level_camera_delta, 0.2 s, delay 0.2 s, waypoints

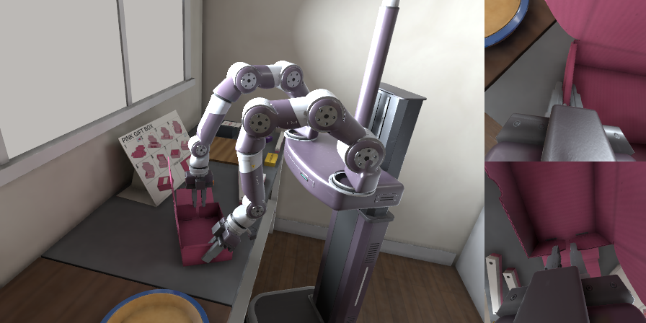R -117 655 981, 1 100 -3, -97 0 -25, 21. L -66 699 754, -62 77 -17, -25 2 97, 13. Base. Camera 1529, 3 44 90, 100 -7 0

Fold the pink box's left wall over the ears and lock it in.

R498506500499501500501 L500510498493500504510 B500500500
